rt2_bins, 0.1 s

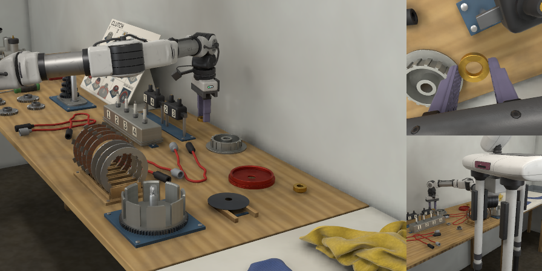R 862 197 75, 1 1 -100, -11 99 1, 36. Base. Camera 418 -1586 648, 23 92 -33, 97 -24 1

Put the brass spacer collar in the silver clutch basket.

0 126 105 132 127 129 143 191 128 128 128
